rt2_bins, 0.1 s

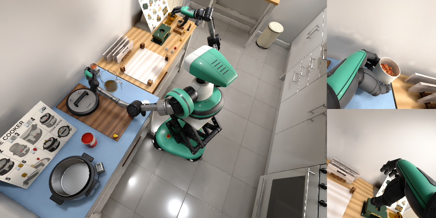R 520 -146 1225, 47 18 -86, 81 31 50, 77, tips 15 1 124, 21 92 126, 4 93 125, -13 93 121, -27 93 108. L 775 425 865, 50 -77 -41, -84 -54 0, 49, tips 15 -12 124, 21 -75 125, 4 -77 125, -13 -76 122, -27 -72 109. Base. Camera -160 721 1986, 26 -39 -88, -66 -74 13

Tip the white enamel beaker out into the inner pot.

0 128 128 128 128 128 128 53 128 128 128 128 128 128 128 128 128 128 128 128 128 128 128 121 135 144 132 129 137 164 128 128 128 128 128 128 128 128 128 128 128 128 128 128 128 128 128 128
